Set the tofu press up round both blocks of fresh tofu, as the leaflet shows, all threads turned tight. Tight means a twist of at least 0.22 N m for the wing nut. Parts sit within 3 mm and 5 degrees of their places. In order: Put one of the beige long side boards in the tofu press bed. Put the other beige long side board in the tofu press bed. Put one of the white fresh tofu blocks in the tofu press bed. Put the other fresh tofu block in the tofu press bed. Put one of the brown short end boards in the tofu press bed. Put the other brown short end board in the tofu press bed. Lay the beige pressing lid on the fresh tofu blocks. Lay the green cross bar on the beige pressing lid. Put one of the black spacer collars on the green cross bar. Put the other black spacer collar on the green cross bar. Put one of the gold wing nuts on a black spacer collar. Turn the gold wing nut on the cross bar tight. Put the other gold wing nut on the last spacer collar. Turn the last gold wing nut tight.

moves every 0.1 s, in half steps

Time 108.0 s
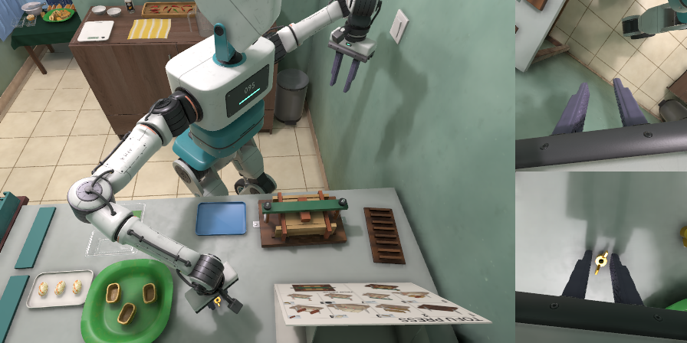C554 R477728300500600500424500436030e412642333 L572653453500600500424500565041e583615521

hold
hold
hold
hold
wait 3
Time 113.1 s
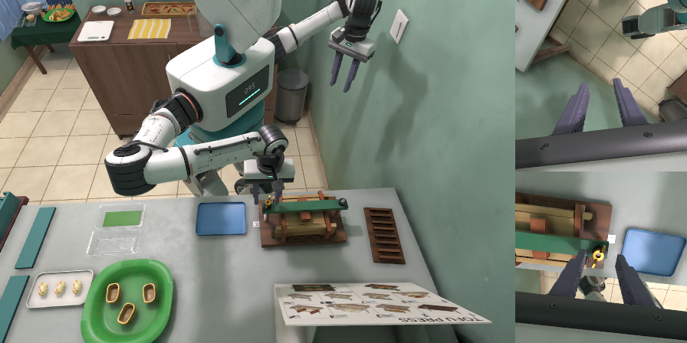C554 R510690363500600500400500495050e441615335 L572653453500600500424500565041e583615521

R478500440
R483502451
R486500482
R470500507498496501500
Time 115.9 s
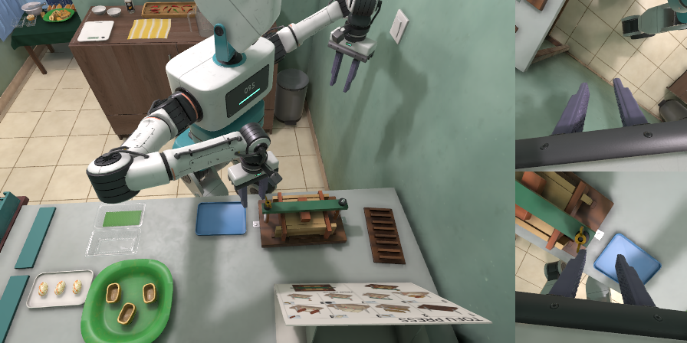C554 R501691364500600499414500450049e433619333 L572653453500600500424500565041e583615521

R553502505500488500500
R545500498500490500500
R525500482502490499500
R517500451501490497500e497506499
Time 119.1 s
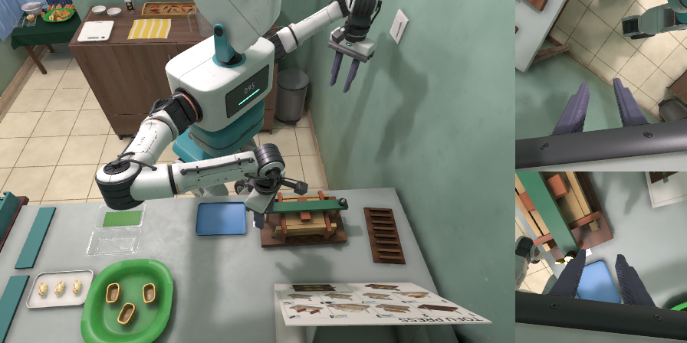C554 R509691349501600500454500411049e436623332 L572653453500600500424500565041e583615521

R452500550499488503500
R464500538501488502500
R493500518502490499500
R524500524503490501500
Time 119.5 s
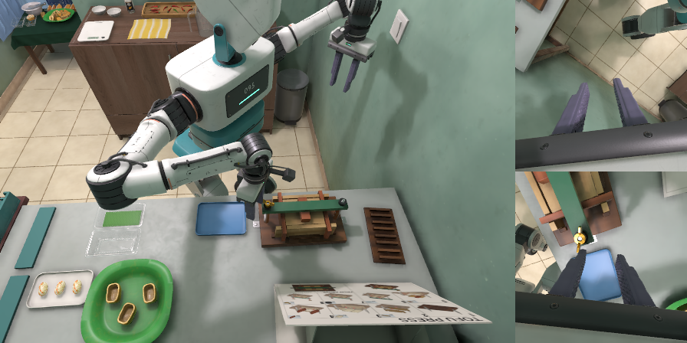C554 R503691356500600500462500408049e431623332 L572653453500600500424500565041e583615521

R540500537501488502500
R539500524500488500500
R529500500500490500500
R542500472502490499500e529494502
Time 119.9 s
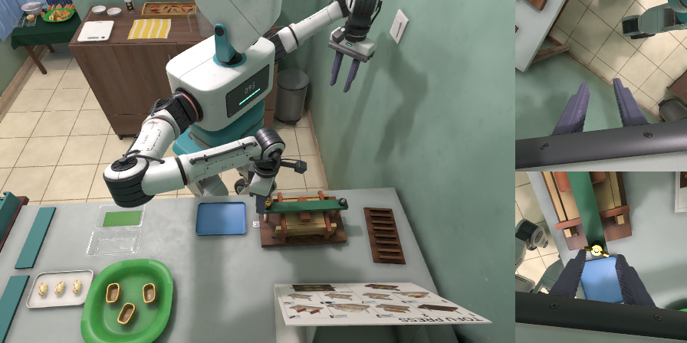C554 R510691361499600500470500405050e441621332 L572653453500600500424500565041e583615521

R560500458499490498500
R546502466499490498500
R518502486499490498500
R500500504
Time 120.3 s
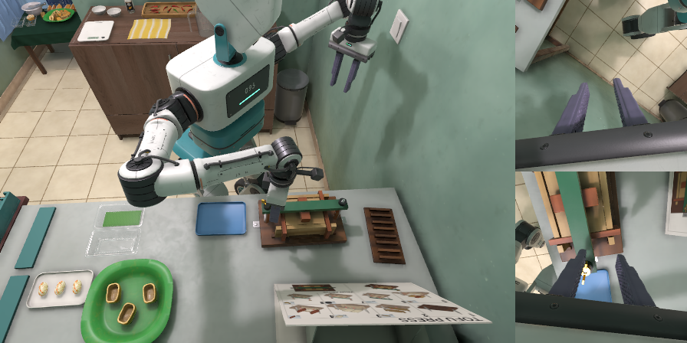C554 R518691355500600500477500403050e447621333 L572653453500600500424500565041e583615521

R494498520
R478498534500500500500
R465502540
R472512526
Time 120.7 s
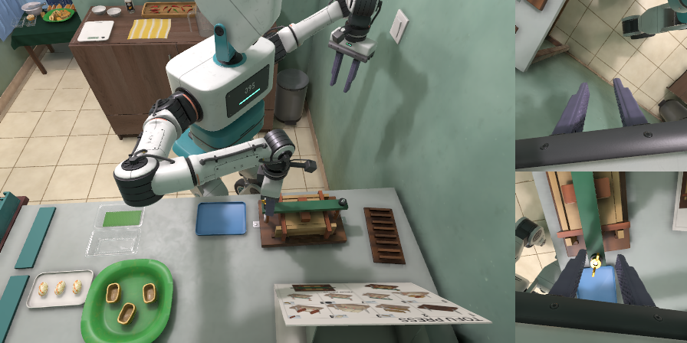C554 R514691361500600500478500402050e444621332 L572653453500600500424500565041e583615521

R491518509
R498514501
R500506500
hold
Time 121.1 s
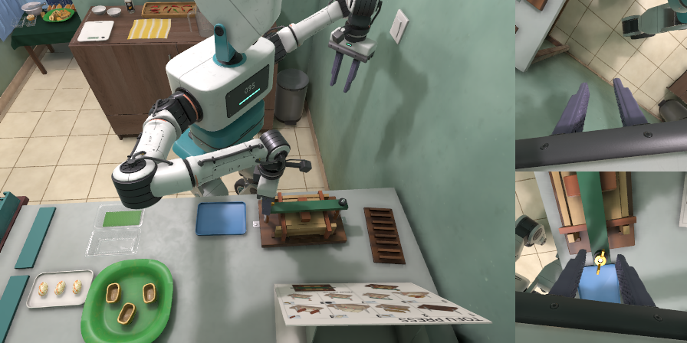C554 R513694362500600500478500402050e444622332 L572653453500600500424500565041e583615521

R500500500500500500460
R500500500500500500460
R500500500500500500460
hold
R500500500500500500460
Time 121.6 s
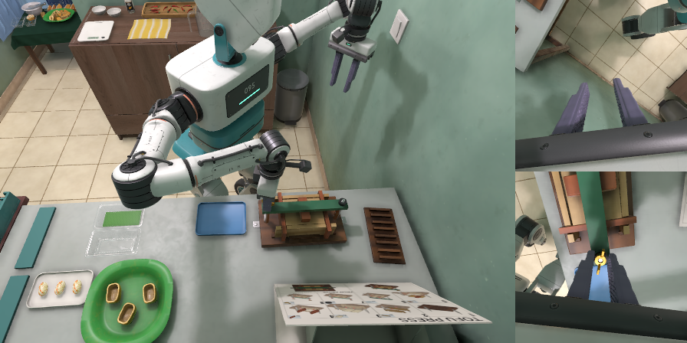C554 R513694362500600500478500402017e444622332 L572653453500600500424500565041e583615521

R500500500500500500478
hold
hold
R501500497500508500500
R501500497500546500500e500488504
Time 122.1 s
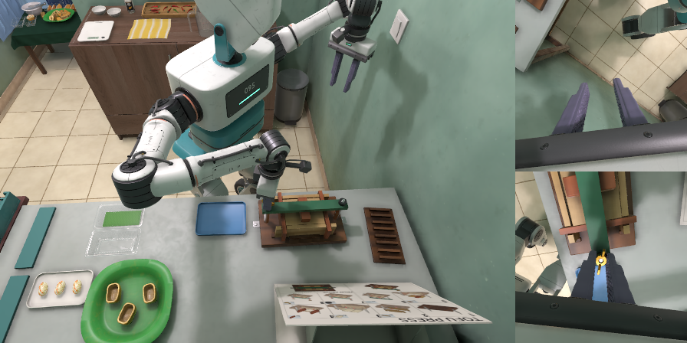C554 R513694362500600500472500404017e444622332 L572653453500600500424500565041e583615521

R501500497498588501500
R501500497498608501500
R501500497500604500500e499484507
R502500499500566500500
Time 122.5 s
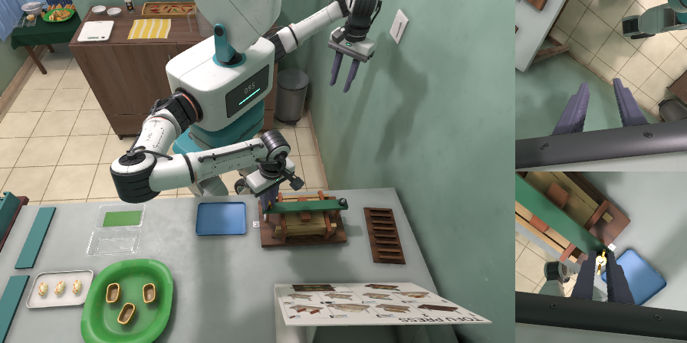C554 R513694362500600501416500446017e444619333 L572653453500600500424500565041e583615521

hold
hold
hold
R500500500499536498500
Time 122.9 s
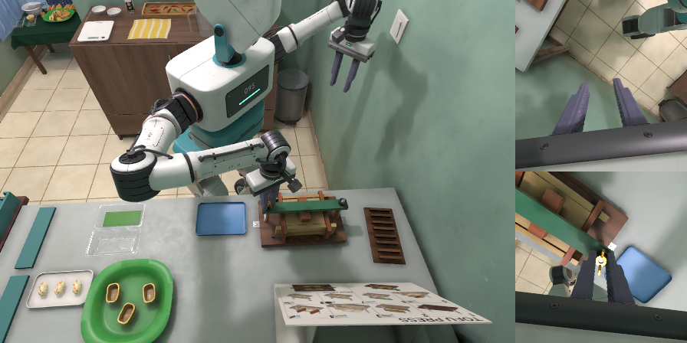C554 R513694362500600500412500452017e444618334 L572653453500600500424500565041e583615521

R500500500499572498500
R500500500500584500500e501484506
R502500499500584500500
R503500501500584500500
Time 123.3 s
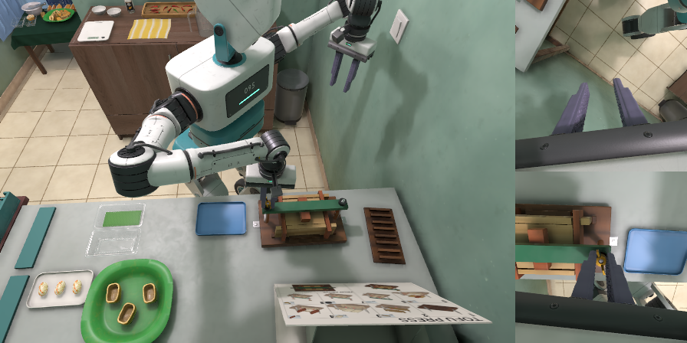C554 R512694362500600500401500512016e444615335 L572653453500600500424500565041e583615521

R503500501500580500500
R503500501500552500500
R503500501499522498500
hold
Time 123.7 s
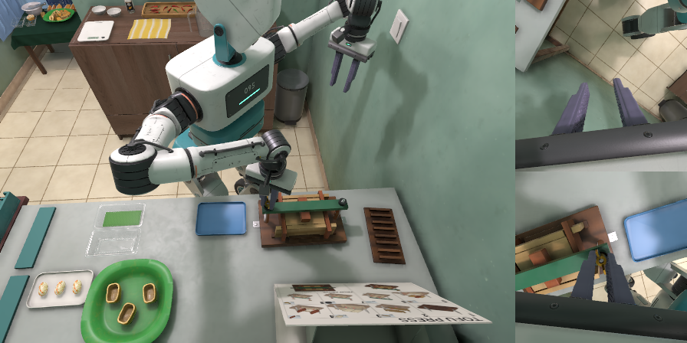C554 R512694362499600500408499539017e444614335 L572653453500600500424500565041e583615521

hold
R502500499501506497515
hold
hold
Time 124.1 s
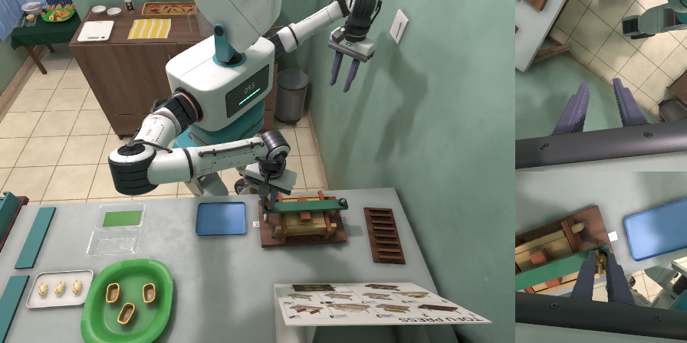C554 R512694362500600500408500540017e444614335 L572653453500600500424500565041e583615521

hold
hold
hold
R500494500
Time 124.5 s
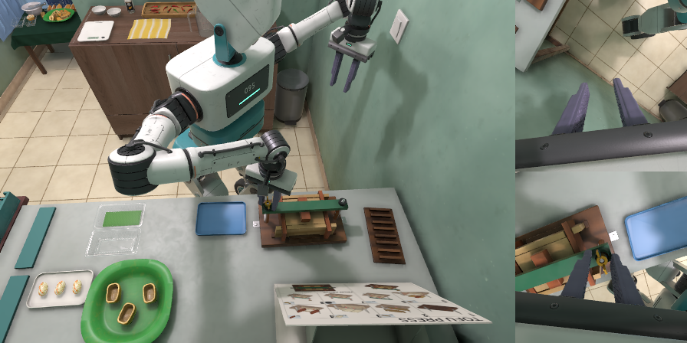C554 R513694362500600500409500542032e444614335 L572653453500600500424500565041e583615521

R499472498500498500500e492484508
R493452490500494500500
R475468459499482503500
R459496426502468504500
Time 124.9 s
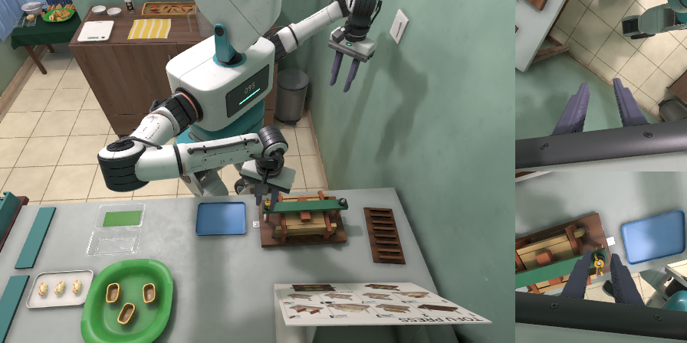C554 R510687358500600500407500536032e439613336 L572653453500600500424500565041e583615521

R452518412502462504500
R451526410499462503500
R452528412499462503500e447534495
R450528413500462504500
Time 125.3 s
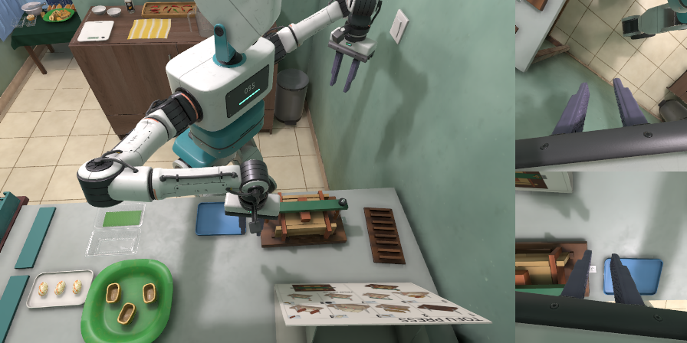C554 R499693336498600501400498504032e426623333 L572653453500600500424500565041e583615521

R452528412499462503500
R452530412497462503500
R452528412497462503500
R452528412497462503500
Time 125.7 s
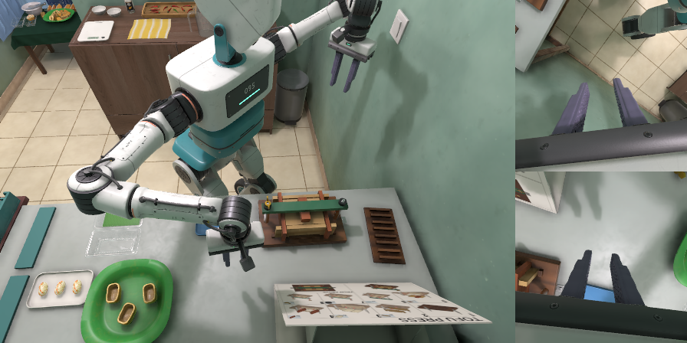C554 R490698319496600499402496480032e418630333 L572653453500600500424500565041e583615521

R452528412497462503500e479518503
R452528412497462503500e484512503
R454526411497462503500
R452528412497462503500
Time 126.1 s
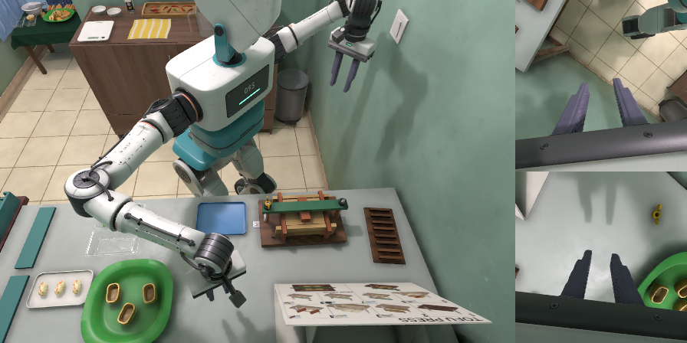C554 R478705298494600497414493450032e415634333 L572653453500600500424500565041e583615521

R452528412497460503500
R454528411496460502500
R455526413496462502500
R456526415496464502500
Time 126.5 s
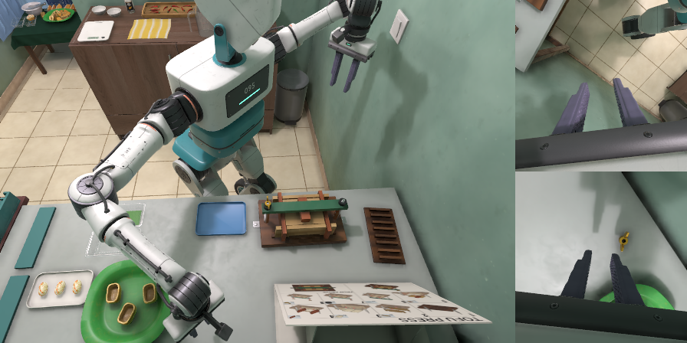C554 R467711279494600494432491428032e415637333 L572653453500600500424500565041e583615521

R464522429496470502500
R476516445496476502500
R488508468498486501500
hold
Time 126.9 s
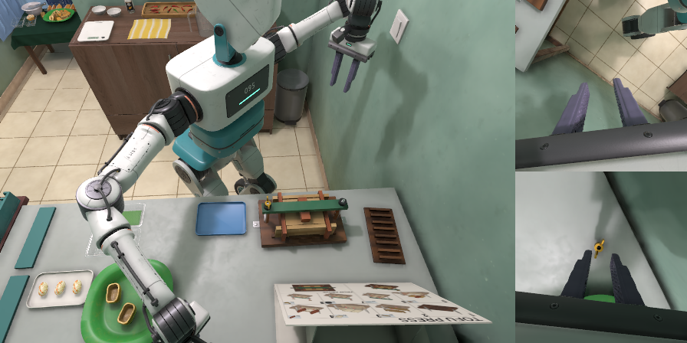C554 R462714269494600493443491419032e419638331 L572653453500600500424500565041e583615521

hold
hold
R504518498496500502500
R508536499493500503500
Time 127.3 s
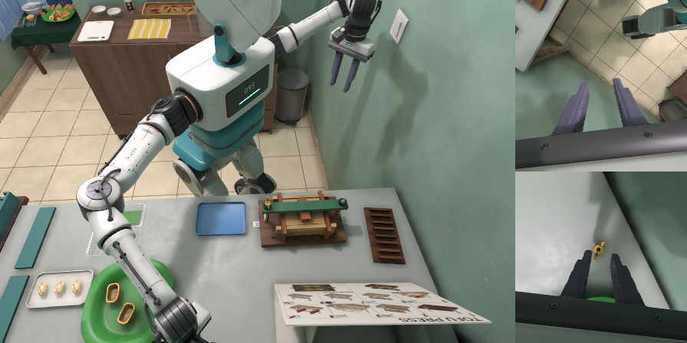C554 R463717268493599490443488419032e419639331 L572653453500600500424500565041e583615521

R508544499493500503500
R504544498495500502500
R502538499
R502530499
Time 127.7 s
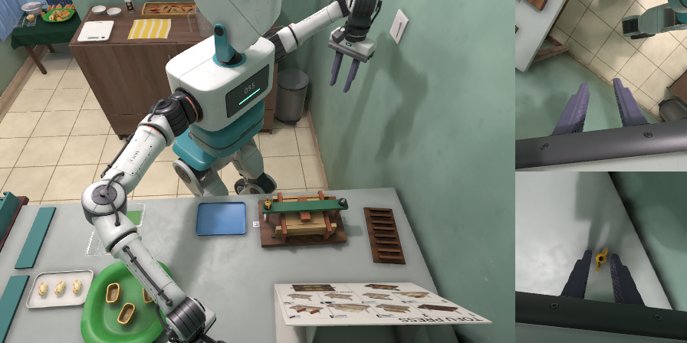C554 R463726268491599487443485419032e420641331 L572653453500600500424500565041e583615521

hold
R500504500
R500502500500500500468
hold
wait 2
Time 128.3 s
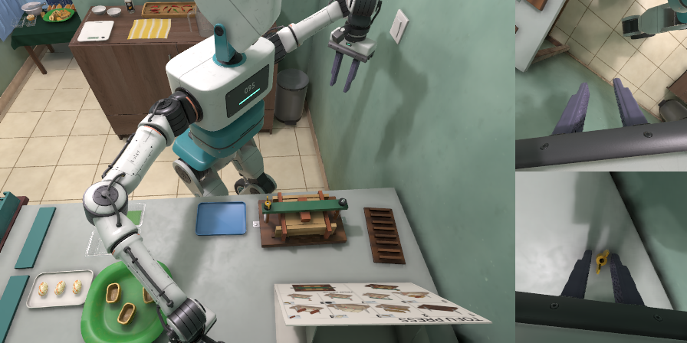C554 R464727268492599487443485419032e420642331 L572653453500600500424500565041e583615521

hold
hold
hold
hold
R510478509
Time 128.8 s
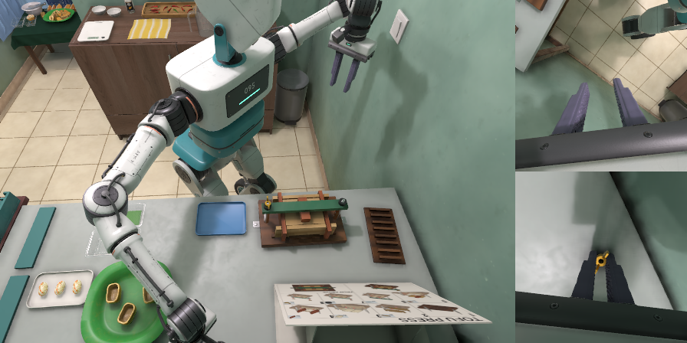C554 R464727268491599487443485419016e420642331 L572653453500600500424500565041e583615521

R524458520
R546454539502502499500e503476503
R565464557
R575470565504502498500
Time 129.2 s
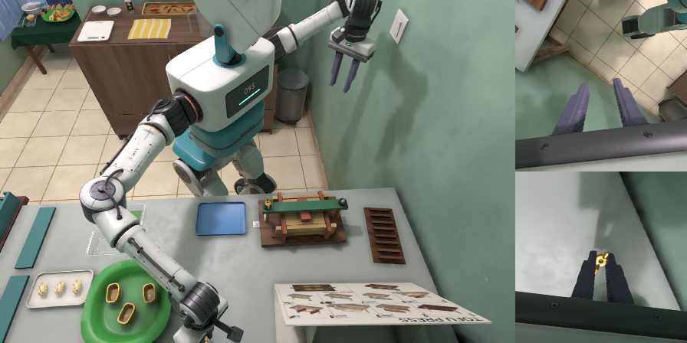C554 R471719275492599488442485420016e421638331 L572653453500600500424500565041e583615521

R578474568
R579478570503502497500
R579478570e540478496
R579478570504500498500
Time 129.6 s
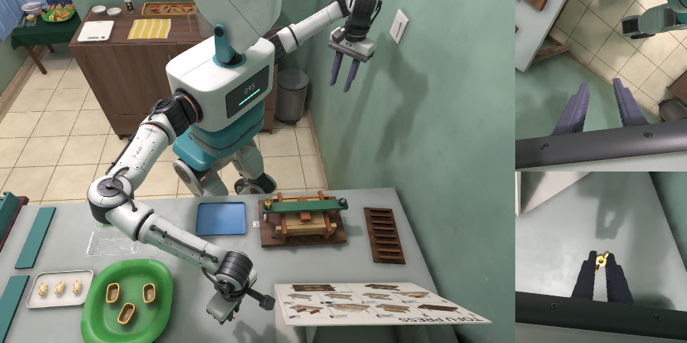C554 R490713291493599489441487420016e427634330 L572653453500600500424500565041e583615521

R581478569505502498500
R579478570
R578478568503502497500
R581478569e559478504
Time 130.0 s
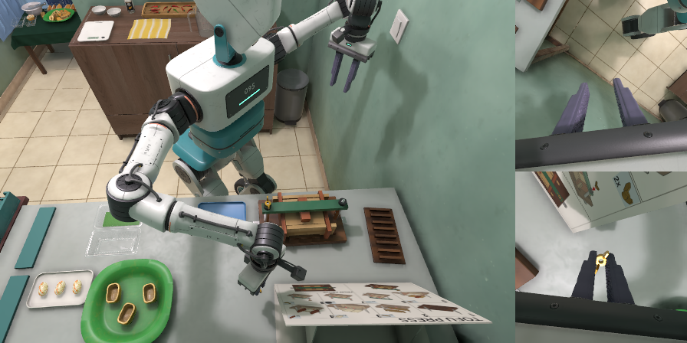C554 R507708307494600492440490421016e439631330 L572653453500600500424500565041e583615521

R581478569504500498500e567476508
R579476570504502498500e566480510
R579476570503502497500e565486513
R578478568503502497500e566486516
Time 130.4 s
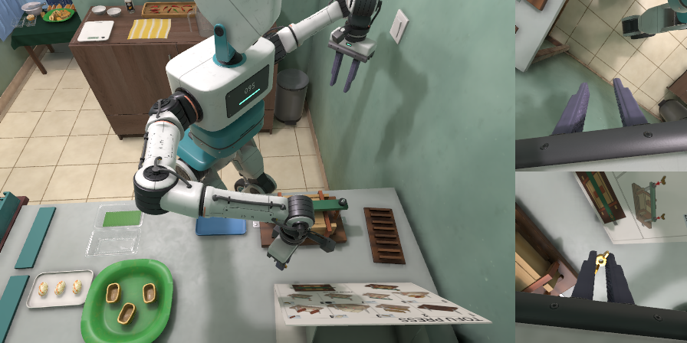C554 R525703322496600494439492421016e453626332 L572653453500600500424500565041e583615521

R580478567e571488521
R581478569503502497500e570488526
R579478570503502497500e570490530
R580476567503500497500e570490535
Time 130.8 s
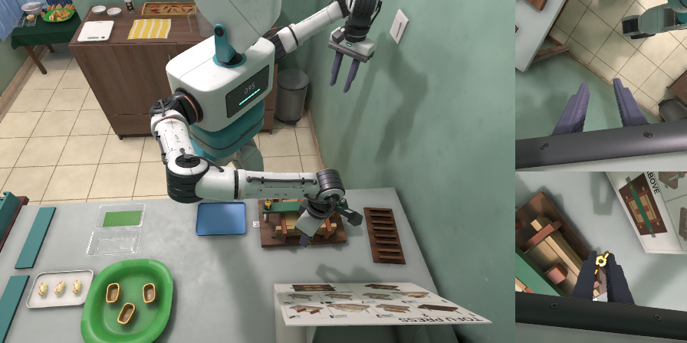C554 R542698337497600496438495422016e469624338 L572653453500600500424500565041e583615521

R578476568503500497500e574492539
R578476568503502497500e572496544
R579478570503502497500e573498551
R578478566e571500556
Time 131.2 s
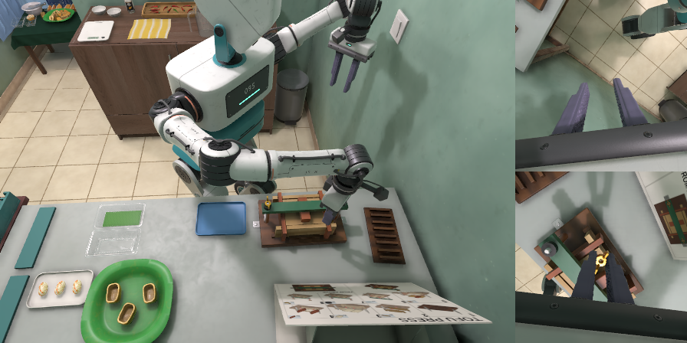C554 R559693352498600498437497423016e486623348 L572653453500600500424500565041e583615521

R574480563501502497500e566504560
R560484552501502497500e555506554
R546486539e539504544
R525492522501500497500
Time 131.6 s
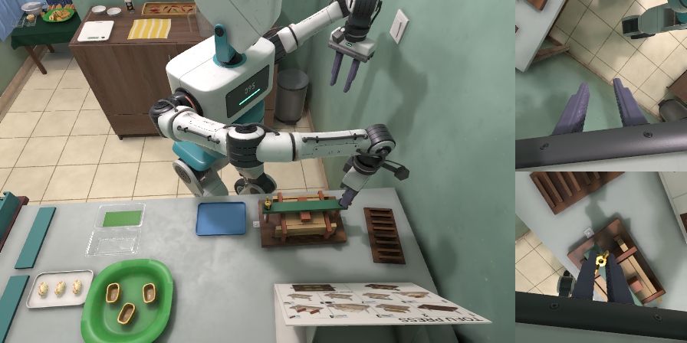C554 R573689364499600499436499423016e498623360 L572653453500600500424500565041e583615521

R510498507
hold
hold
R490506507503500501500
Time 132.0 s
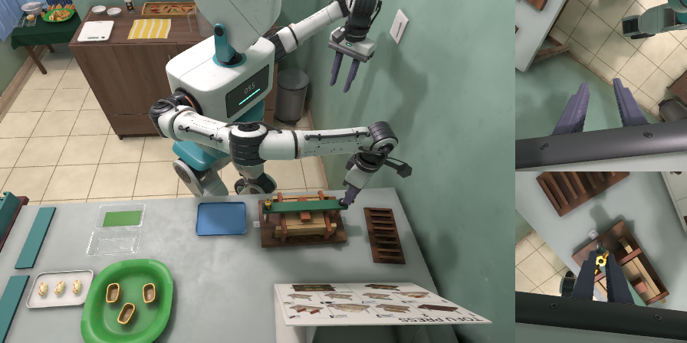C554 R574689365500600499436499423016e499624361 L572653453500600500424500565041e583615521

R483512512
R486512508
R495510502
R500510500
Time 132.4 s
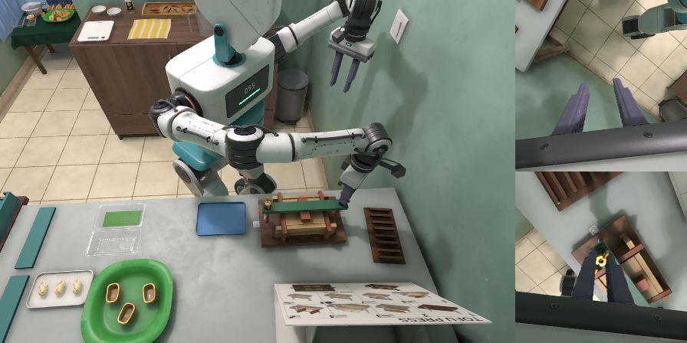C554 R571691366500600500436500423016e497624358 L572653453500600500424500565041e583615521

R500510500
R500508500
hold
hold
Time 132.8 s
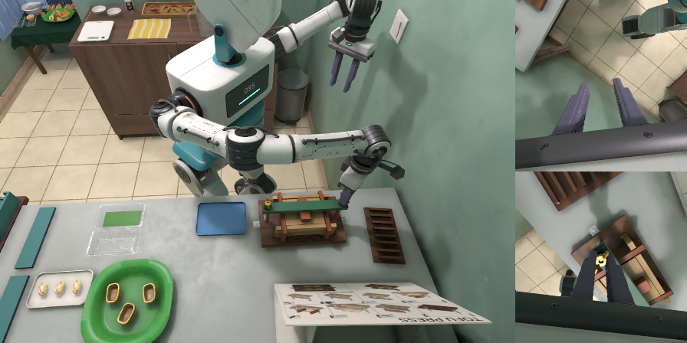C554 R572693367500600500436500423016e497625358 L572653453500600500424500565041e583615521

R499502498500546500500
R499502498500592500500e500490504
R500504500500608500500
R500504500500602500534
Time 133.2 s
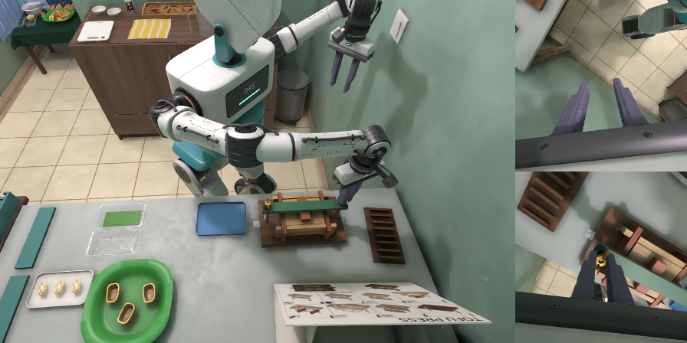C554 R571693366500600500406500467016e497623359 L572653453500600500424500565041e583615521

R502504499500564500500e502494504
R502504499500524500500
hold
hold
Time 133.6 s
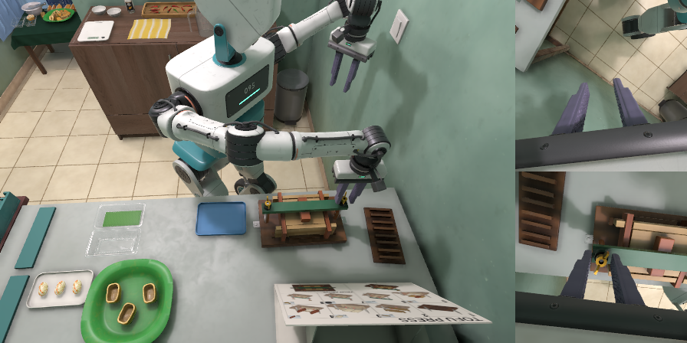C554 R571693366500600500400500496043e497622359 L572653453500600500424500565041e583615521

hold
R499496503
R499488503
R497480503
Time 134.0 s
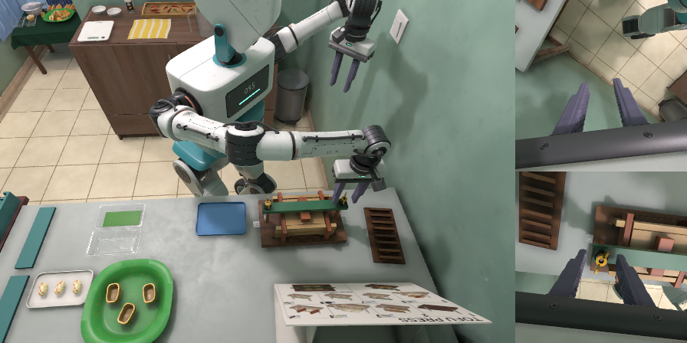C554 R571692367500600500400500496050e497622359 L572653453500600500424500565041e583615521

R489484509
R480494509
R477500473
R477500438e475498474
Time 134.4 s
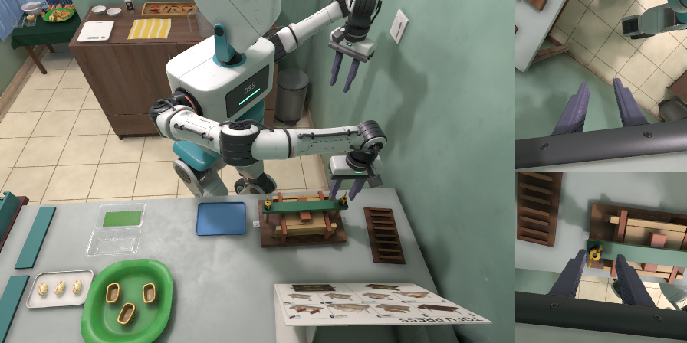C554 R568690366500600500400500495050e493620356 L572653453500600500424500565041e583615521

R481502452
R485500485
R470500507500496500500
R454500514500492500500
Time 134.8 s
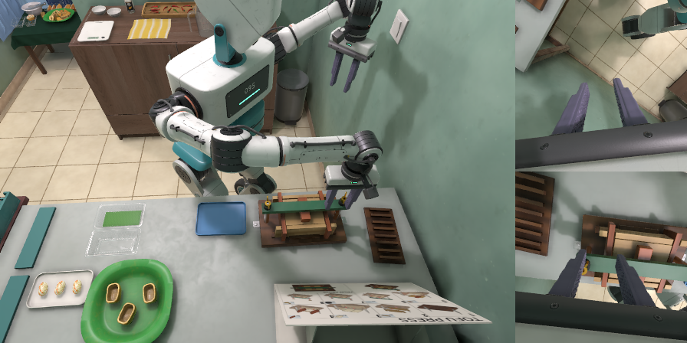C554 R563691360500600500400500494050e488619352 L572653453500600500424500565041e583615521

R463500516501490502500
R489498520501488502500
R510500546501488502500
R516500570500490500500
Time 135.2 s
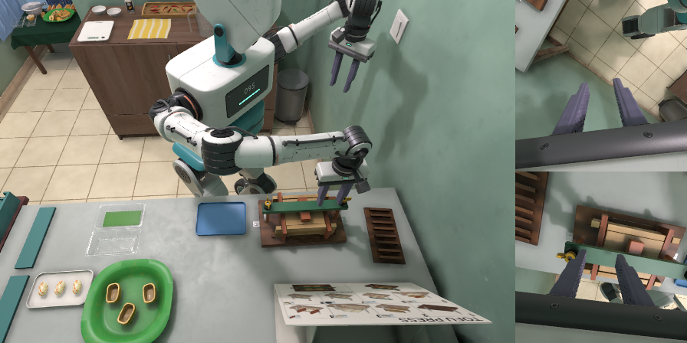C554 R559690365500600500401500487050e486618350 L572653452500600500424500565041e583615521

R513500553500490500500
R513500518500488500500
R531500495502488499500e526508519
R552502488502490499500e538514531
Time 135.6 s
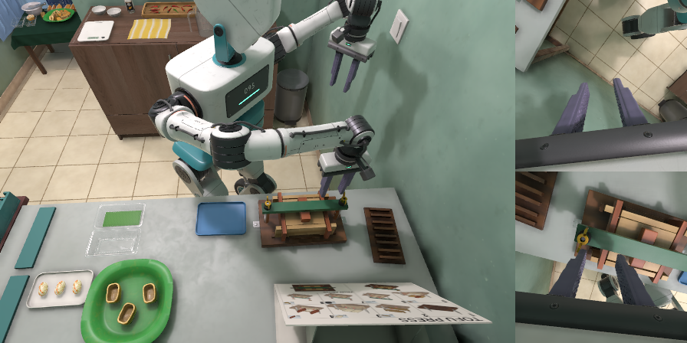C554 R563690371499600500402499478049e491618354 L572653453500600500424500565041e583615521

R540502482500490500500
R515500476499490498500
R501500447499490498500
R499500424499490498500
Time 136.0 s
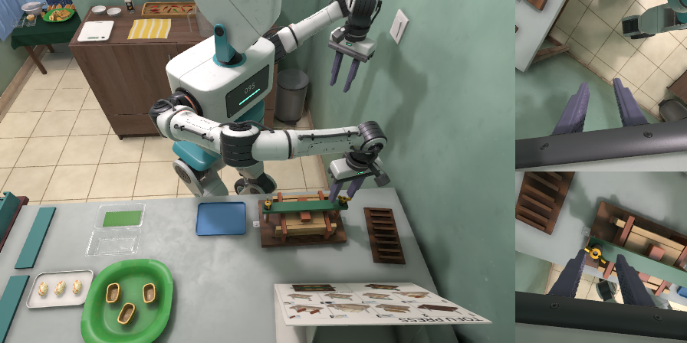C554 R568691368500600501404500472050e494621356 L572653453500600500424500565041e583615521

R498500442500490500500
R491502475500490500500
R469500494498490501500
R449500499498490501500
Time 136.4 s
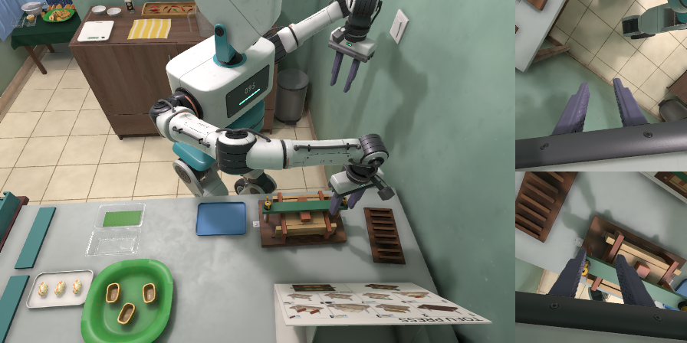C554 R566691358500600501407500463050e491622352 L572653453500600500424500565041e583615521

R461500506500490500500
R486498517500490500500
R494500546500490500500e501486506
R494500570500490500500
